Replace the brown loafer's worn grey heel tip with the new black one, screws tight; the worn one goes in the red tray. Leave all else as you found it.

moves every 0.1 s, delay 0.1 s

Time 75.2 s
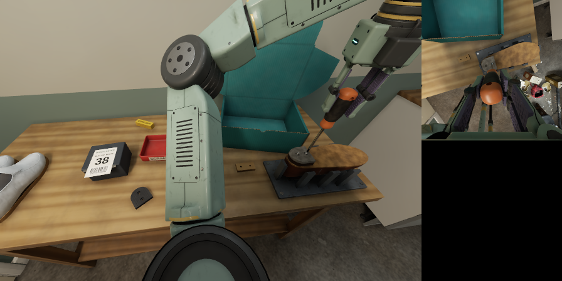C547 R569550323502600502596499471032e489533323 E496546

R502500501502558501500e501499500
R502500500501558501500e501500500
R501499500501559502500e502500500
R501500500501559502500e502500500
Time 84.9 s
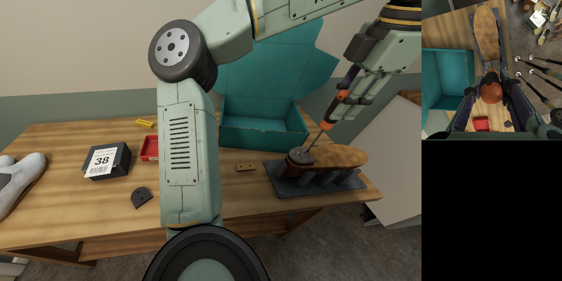C547 R570551322502600502501502400032e486527319 E496546

R499502501499439498500e498501500
R499502501499441499500e499501501
R499502501499441499500e499501501
R499502500499441498500e498501500
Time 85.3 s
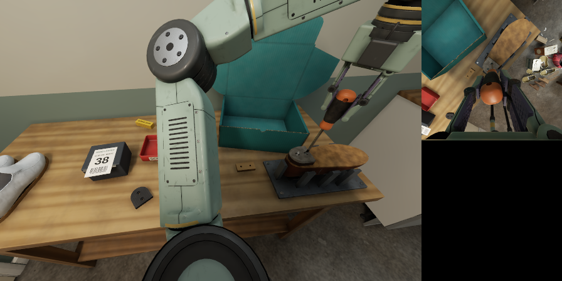C547 R569551323502600503578500437032e486527319 E496546

R499502500499441498500e498501500
R499502500499440499500e499501500
R500502500499440499500e499501501
R500502499499439498500e499501501
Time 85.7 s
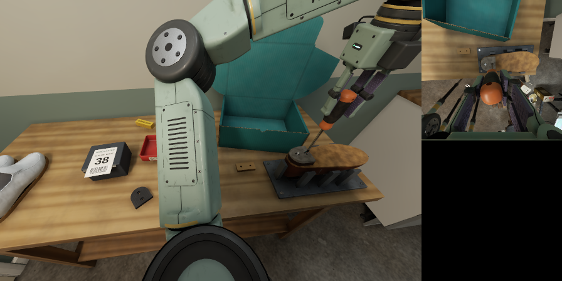C547 R569551322502600503598497518032e485527318 E496546

R500502499499440498500e499500500
R500502500499445499500e499501500
R501502500499466499500
R500502500500487500500
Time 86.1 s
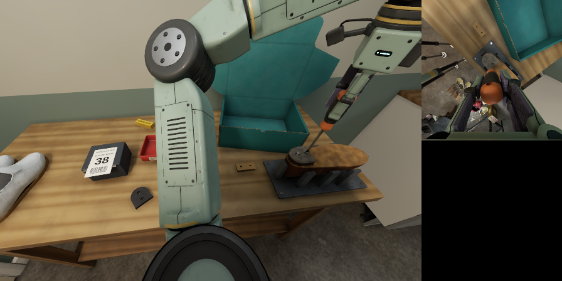C547 R569551322502600503550497587032e485527318 E496546

hold
R500502501500500500500
R500502501500501500500
R500498501500503500500
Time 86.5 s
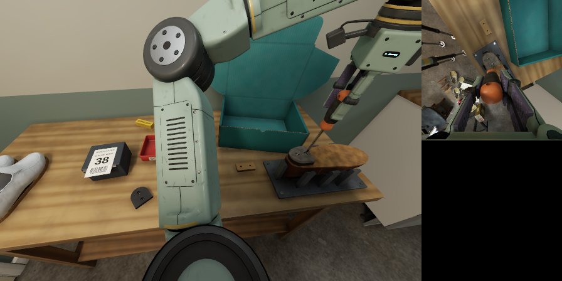C547 R569551322502600503539497592032e485527318 E496546

R500494501500509500500e504504504
R500494501501526501500e508511509
R500497501501543501500
R500499501501552501500e507513509
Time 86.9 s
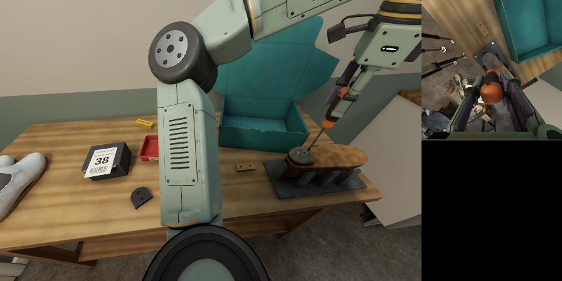C547 R569549322502600503563497578032e488531321 E496546

R500500502501553501500e503505504
R500500501502553502500e501501501
R500500501502553502500e500499500
R500500501501553501500e499499499
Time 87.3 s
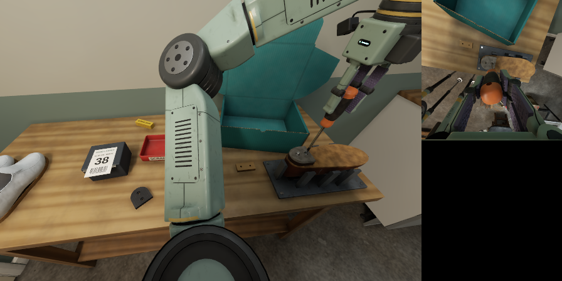C547 R569549323502600503599498512032e489532322 E496546

R499499501501554501500e498499499
R499499501501553501500e499500500
R500500501501553501500e500500500
R501500501501553501500e500500500
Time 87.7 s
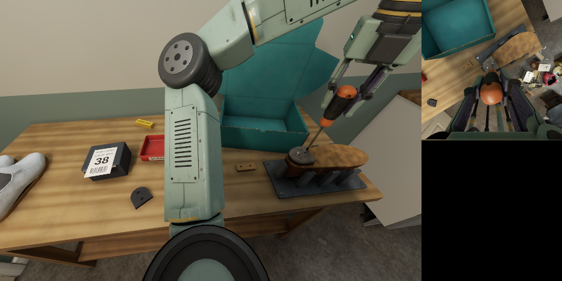C547 R568549323502600502584499446032e488532322 E496546

R500500500502553501500e500499500
R500499499502554501500e501499500
R501500499501553502500e501500500
R501500500501553502500e502500500
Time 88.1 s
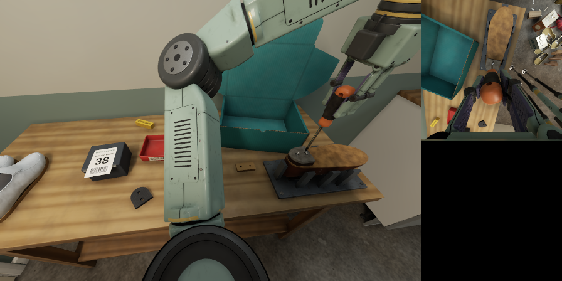C547 R568549323503600503521502402032e488532322 E496546

R501500499501550501500e501500500
R500500499501537501500e500500500
R500500499501521501500
R500500500500509500500
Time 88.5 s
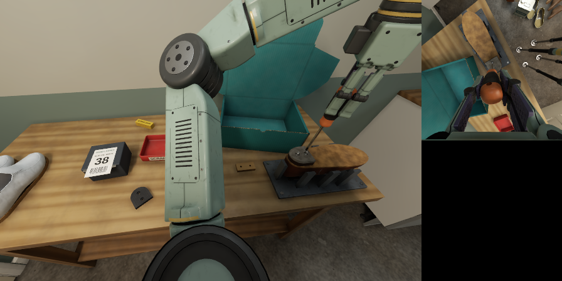C547 R569549323502600503452503412032e489532322 E496546

hold
hold
hold
R502500498
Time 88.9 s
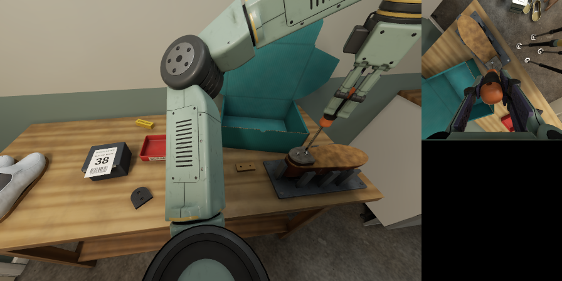C547 R569549323502600502448503415032e489533323 E496546

R504500496
R504504497500497500500
R501508499500491500500
R499506501499474500500
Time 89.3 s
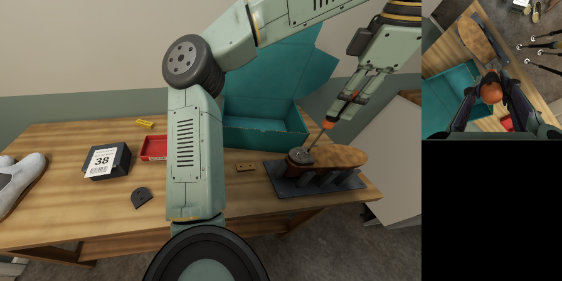C547 R570551322502600503453503412032e489533323 E496546

R499502501499456499500
R499502502499447499500e492485488
R499502502499445499500e496494494
R499502501498445499500e499500499
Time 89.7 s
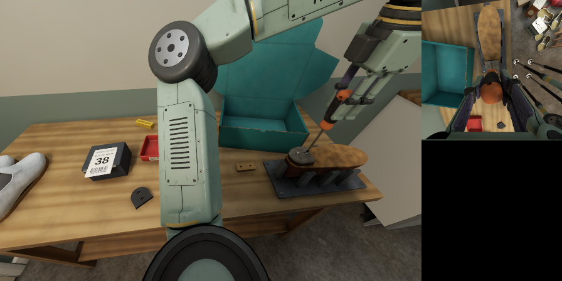C547 R570551322503600503511502401032e486528319 E496546

R499502501498444499500e499501501
R499502501499444499500e499501501
R499502500499445499500e499501501
R499502500499446499500e499501500
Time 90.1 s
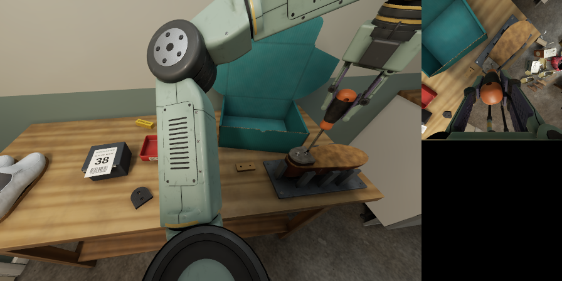C547 R569551323502600503580500440032e486527319 E496546

R499502500498445499500e499501500
R499502500498444499500e499501501
R499502500499446499500e499501501
R500502500499444499500e499501501
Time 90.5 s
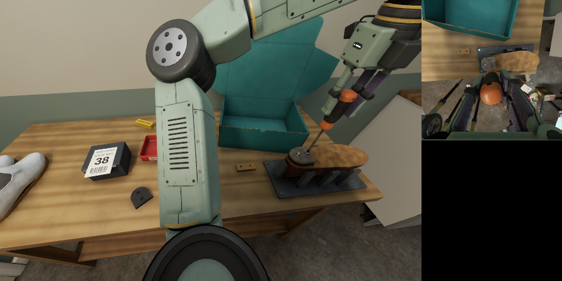C547 R569551322502600503597497526032e485527318 E496546

R500502499499445498500e499501500
R500502499499446498500e499501501
R500502499499449498500e499501501
R500502500499467499500
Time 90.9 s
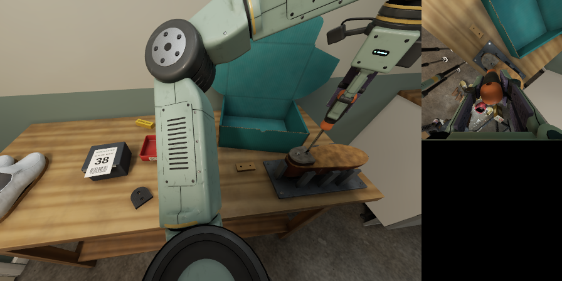C547 R569551322502600503557496582032e485527318 E496546

R501502500499488500500
hold
hold
R499498501e500504503
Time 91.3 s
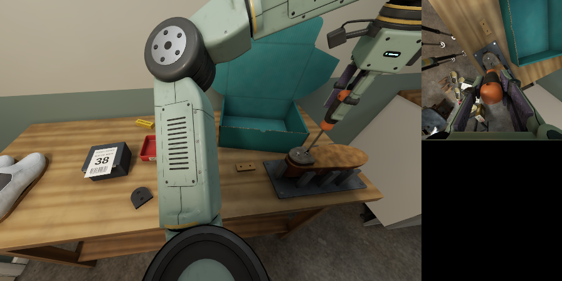C547 R569551322502600503540497592032e485527318 E496546

R498495501e501504503
R499492500e502502501
R499491500501499499500e501500500
R493489502503498496500
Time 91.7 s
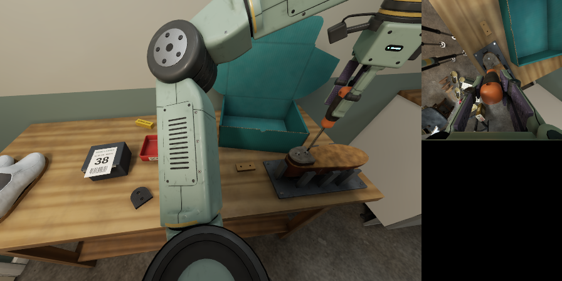C547 R568548322503600503540496592032e486527319 E496546

R484489505506497493500
R469496510509494490500
R458506514510491488500
R451515516508489490500e437526492
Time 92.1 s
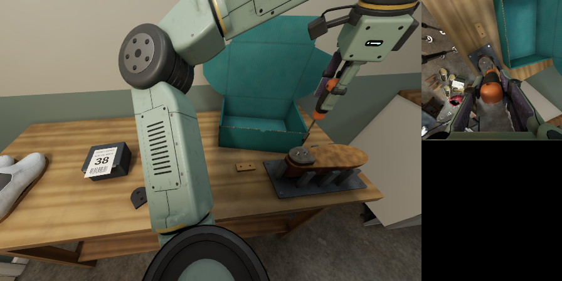C547 R556547326516597516530480593032e467530316 E496546

R450520515505489493500e443531491
R453524514502490495500e446524482
R452527515501490496500e444521473
R453528514501491495500e448519466
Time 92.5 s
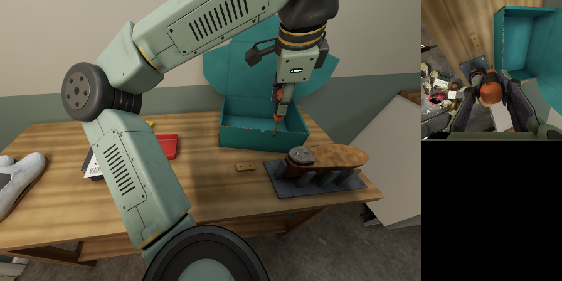C547 R538555331522595524515473595032e449540311 E496546

R455531513500491494500e451523464
R457534512499492492500
R458537512498493490500
R463540511496494487500
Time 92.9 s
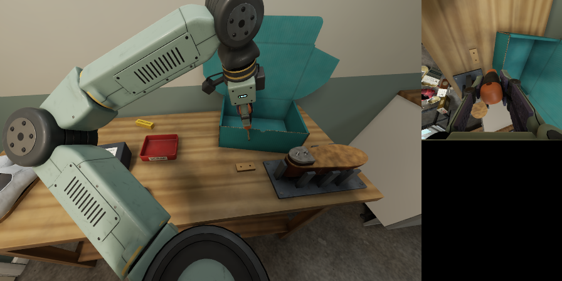C547 R519569337529592527500472596032e427551297 E496546

R468541510496495485500
R478538507497497487500
R485535504498499490507
R489526502498500496500e495530488
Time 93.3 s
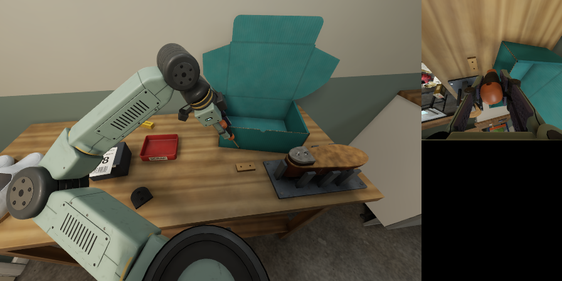C547 R507588341546585524489479597033e414582283 E496546

R488519502497499501500e498515494
R482516503496499506500e498503496
R475519505495498508500
R472521506494498509500
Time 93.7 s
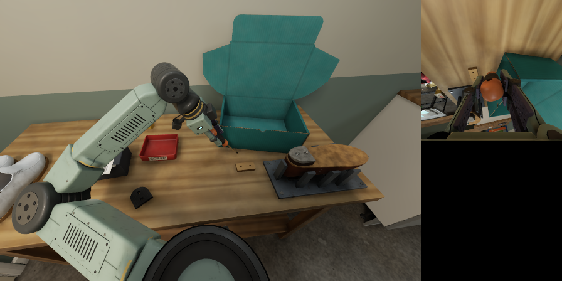C547 R499596342542589520488483598033e412586280 E496546

R473523506494499510500
R476526505493499511500
R479528504493499511500
R482529504494499510500
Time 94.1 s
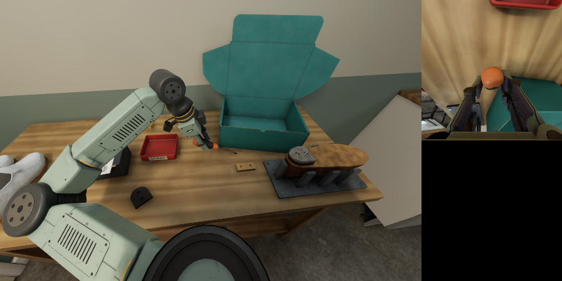C547 R489607344529595511489492599033e412585279 E496546

R486529503494499510500e500491502
R490525503495499508500e500483501
R494520502496500506500e501487503
R496517501497500505500e502495505
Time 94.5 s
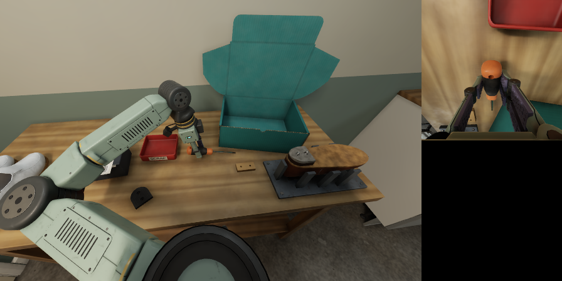C547 R484617345518598505488498599031e412582280 E496546

R497514500498500504500e502497504
R499507500499500503500e501499503
Re500500502
hold
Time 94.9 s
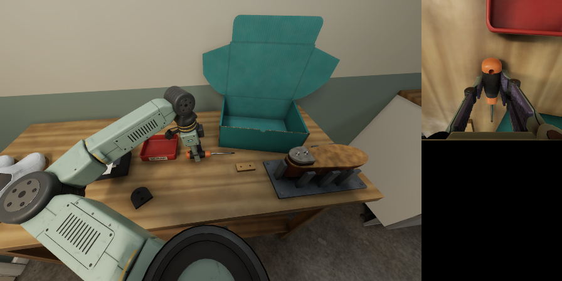C547 R483622346514599502488500599031e413580281 E496546

hold
R500500500500500500511
hold
hold
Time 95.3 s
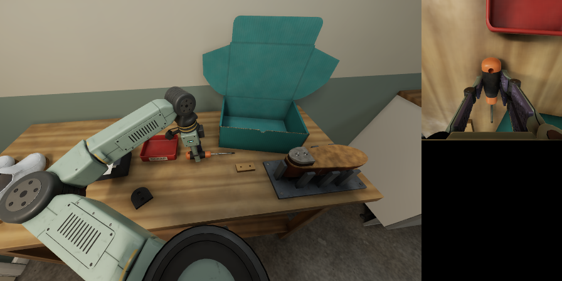C547 R483622346513599502488500599035e413581282 E496546

hold
hold
hold
R500493500
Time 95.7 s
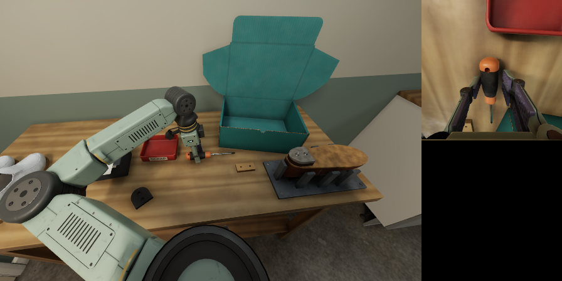C547 R483622346513599502488500599042e413580282 E496546

R500486500
R500482500
R501482500500501500476
R504481499503504501500
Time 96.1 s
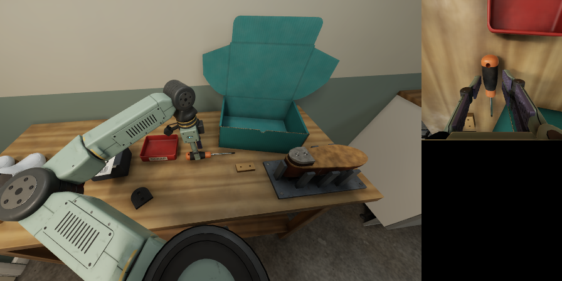C547 R483616346513599502489500599042e413577282 E496546

R509480497508510504500
R519477495515522508500
R530474493520533512500
R537475491520540513500e510484515
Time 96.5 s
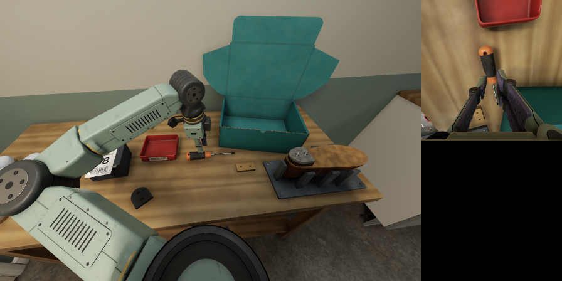C547 R489607344507599515512484598018e414572283 E496546

R541477489517545514500e512487520
R542480488513546513500
R544481487509548513500
R545482487506549513500
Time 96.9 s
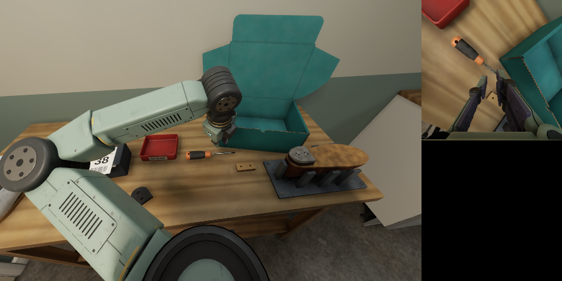C547 R507597339505593535573473563018e419564291 E496546

R545484488504548513500
R544486488504548513500e528494533
R544487487504548513500e531496533
R545487486503549512500e536496533
